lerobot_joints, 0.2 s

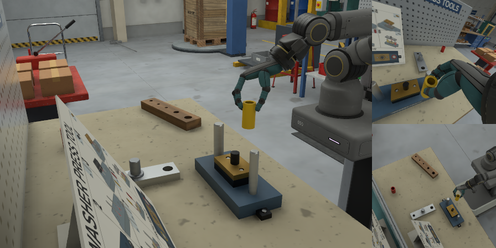R joints -98 56 -97 106 51 41 49, 523 191 170, 35 33 -88, 69 -72 0, 24, tips 13 20 104, 20 57 105, 5 57 105. Torso joints 533. Base. Camera 928 846 442, -33 -86 -38, -93 37 -3
{"j1.pos": -97.9, "j2.pos": 55.8, "j3.pos": -97.0, "j4.pos": 105.7, "j5.pos": 50.5, "j6.pos": 41.2, "j7.pos": 49.1, "grip.pos": 29, "thumb_x.pos": 12.7, "thumb_y.pos": 20.5, "thumb_z.pos": 104.5, "index_x.pos": 20.2, "index_y.pos": 56.6, "index_z.pos": 105.3, "middle_x.pos": 5.3, "middle_y.pos": 56.8, "middle_z.pos": 105.0, "t1.pos": 533.4, "forward.pos": 0.0, "left.pos": 0.0, "turn_left.pos": 0.0}

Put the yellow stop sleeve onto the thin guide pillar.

{"j1.pos": -92.4, "j2.pos": 54.5, "j3.pos": -92.7, "j4.pos": 92.4, "j5.pos": 50.1, "j6.pos": 45.2, "j7.pos": 49.1, "grip.pos": 11, "thumb_x.pos": 13.8, "thumb_y.pos": 36.3, "thumb_z.pos": 100.2, "index_x.pos": 19.0, "index_y.pos": 48.2, "index_z.pos": 103.2, "middle_x.pos": 5.4, "middle_y.pos": 49.4, "middle_z.pos": 102.9, "t1.pos": 533.5, "forward.pos": 0.0, "left.pos": 0.0, "turn_left.pos": 0.0}
